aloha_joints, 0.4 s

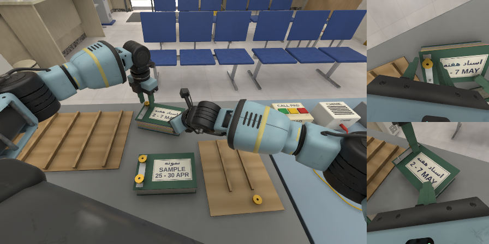R joints 106 3 -98 80 -125 37 34, 562 183 69, 39 63 -67, 86 -52 2, 0. L joints 106 40 -80 68 81 -91 13, 619 327 76, -1 1 -100, -26 -96 -1, 46. Torso joints 403. Base. Head 18 48. Camera 190 24 506, 64 20 -74, 31 -95 0
[1.858, 0.697, -1.395, 1.194, 1.416, -1.583, 0.220, 0.42, 1.851, 0.047, -1.708, 1.392, -2.189, 0.641, 0.594, 0.00, 0.403, 0.000, 0.000, 0.000, 0.311, 0.838]

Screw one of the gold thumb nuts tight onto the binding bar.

[1.840, 0.696, -1.364, 1.193, 1.401, -1.593, 1.090, 0.42, 1.837, 0.046, -1.714, 1.381, -2.197, 0.631, 0.591, 0.00, 0.403, 0.000, 0.000, 0.000, 0.311, 0.838]
